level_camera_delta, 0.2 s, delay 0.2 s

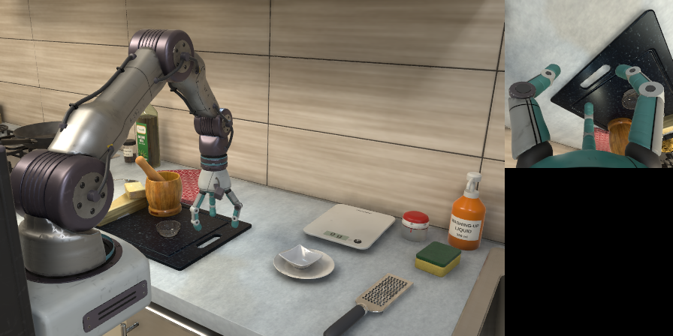R -82 450 988, 0 100 0, -94 0 33, 79, tips 0 -47 123, 39 23 123, -39 23 123. Camera 526, 0 31 95, 100 -1 0

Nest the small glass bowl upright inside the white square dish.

R411503538500478500504t500500500i502502500m498502500
